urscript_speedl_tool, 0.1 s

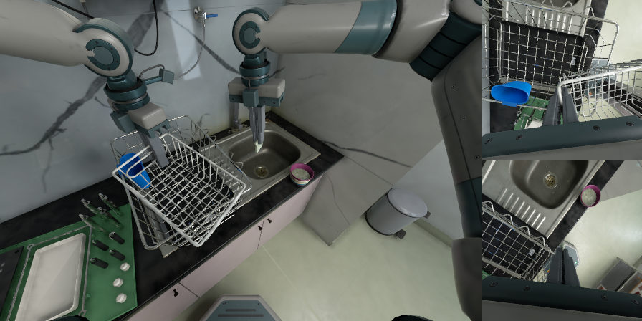R 53 328 405, 11 99 -5, 90 -13 -42, 3. L -212 335 322, 1 100 0, 82 0 -57, 5. Base. Head 0 46. Camera 1530, 0 72 69, 100 0 0

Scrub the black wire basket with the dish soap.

speedl(in_tool([0.000, 0.000, 0.000, 0.00, 0.00, 0.00]), a=5) # right
rq_move(255) # right
speedl(in_tool([0.000, 0.000, 0.000, 0.00, 0.00, 0.00]), a=5) # left
rq_move(255) # left
set_base([0.186, -0.231, -0.10])
set_head([0.00, 0.00])
